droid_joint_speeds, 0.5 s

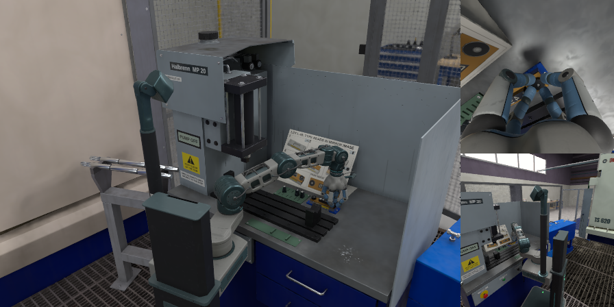R joints -5 46 67 33 0 81 143, 634 -340 34, 0 0 -100, -100 7 0, 18, tips 0 -18 157, 21 0 158, 0 19 157, -16 0 156. Torso joints 572. Base. Camera -967 -645 1034, 80 43 -42, 46 -89 -4

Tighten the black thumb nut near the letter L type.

[0.04, -0.06, -0.09, 0.00, 0.01, 0.09, -0.31, 0.85, 0.000, -0.013, 0.003, 0.016, 0.000, 0.005, 0.000, 0.017, 0.005, -0.017, 0.000, 0.004, 0.000, 0.000, 0.000, -0.004]
